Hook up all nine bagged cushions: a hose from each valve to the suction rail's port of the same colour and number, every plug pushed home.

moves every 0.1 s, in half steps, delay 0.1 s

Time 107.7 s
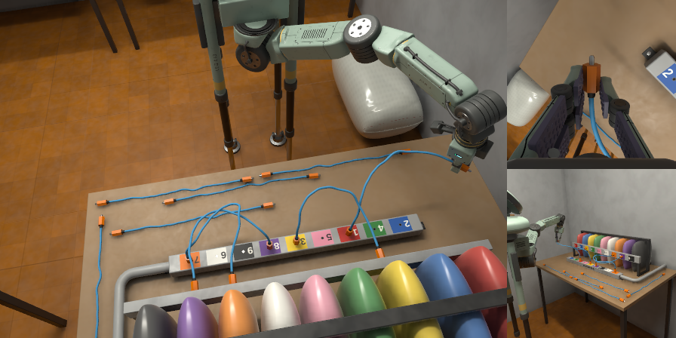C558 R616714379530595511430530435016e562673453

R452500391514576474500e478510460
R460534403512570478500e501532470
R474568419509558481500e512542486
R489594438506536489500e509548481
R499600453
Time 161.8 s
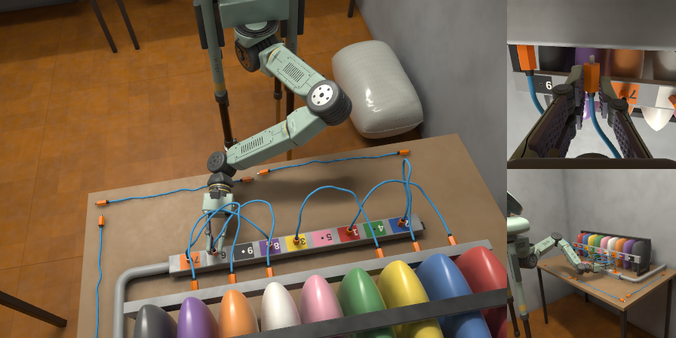C558 R460750346494511401600502494014e539695420

R500510500
R498510500
R500512500
R500514500
R500516500502500500500
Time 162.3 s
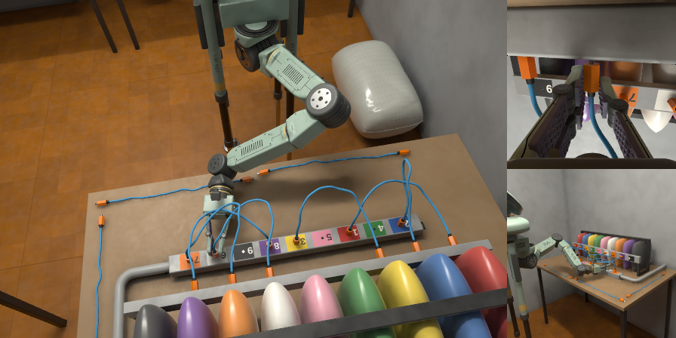C558 R460752346494510401600501494014e538697419

R500520500
R500522500
R500524500
R500528500
hold
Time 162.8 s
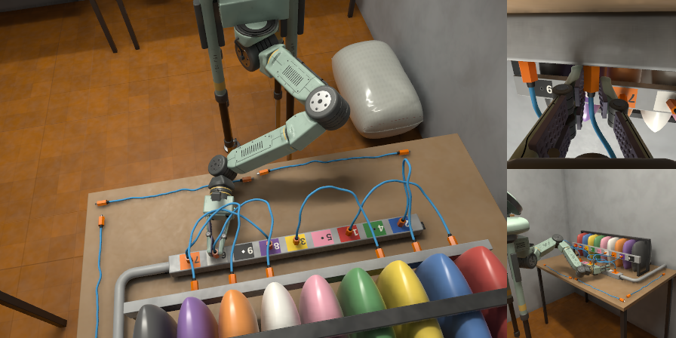C558 R460754346495509401600501495014e538699419

R500518500
R500514500
R500510500
R500504500
R500500500
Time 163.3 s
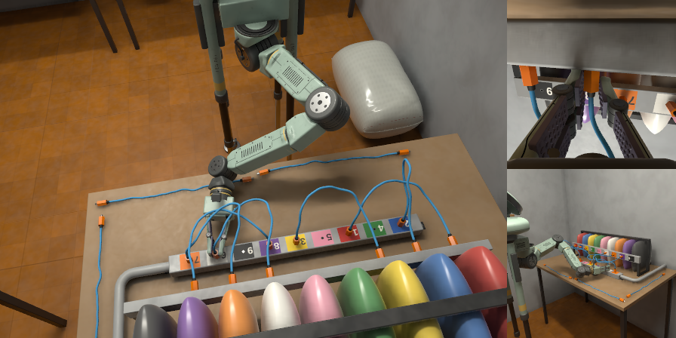C558 R460754346495509401600501495014e538699419

R500496500
hold
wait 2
R500500500
hold
hold
